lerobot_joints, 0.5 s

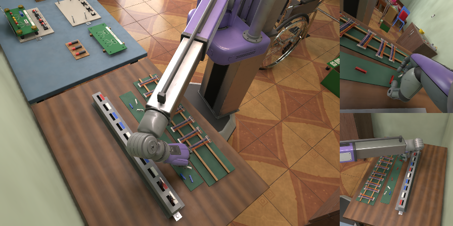R joints -42 84 279 32 -108 -125, 491 512 827, -5 0 -100, -98 17 5, 11, tips 18 27 104, 18 69 105, 7 36 87, -9 32 78, -18 32 70. Torso joints 607. Base. Camera 707 788 1593, -30 -50 -81, -90 43 7
{"j1.pos": -42.0, "j2.pos": 83.7, "j3.pos": 279.4, "j4.pos": 31.8, "j5.pos": -107.8, "j6.pos": -124.6, "grip.pos": 11, "thumb_x.pos": 17.7, "thumb_y.pos": 26.8, "thumb_z.pos": 104.4, "index_x.pos": 17.6, "index_y.pos": 68.9, "index_z.pos": 105.4, "middle_x.pos": 6.6, "middle_y.pos": 36.0, "middle_z.pos": 86.8, "ring_x.pos": -9.1, "ring_y.pos": 31.8, "ring_z.pos": 78.1, "little_x.pos": -18.4, "little_y.pos": 32.1, "little_z.pos": 70.5, "t1.pos": 607.0, "forward.pos": 0.0, "left.pos": 0.0, "turn_left.pos": 0.0}

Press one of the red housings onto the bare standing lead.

{"j1.pos": -42.0, "j2.pos": 82.0, "j3.pos": 280.4, "j4.pos": 31.8, "j5.pos": -106.1, "j6.pos": -124.8, "grip.pos": 11, "thumb_x.pos": 17.7, "thumb_y.pos": 26.9, "thumb_z.pos": 104.4, "index_x.pos": 17.5, "index_y.pos": 68.9, "index_z.pos": 105.3, "middle_x.pos": 6.6, "middle_y.pos": 35.9, "middle_z.pos": 86.4, "ring_x.pos": -8.4, "ring_y.pos": 31.5, "ring_z.pos": 76.8, "little_x.pos": -18.0, "little_y.pos": 32.6, "little_z.pos": 70.1, "t1.pos": 607.0, "forward.pos": 0.1, "left.pos": 0.0, "turn_left.pos": 0.0}
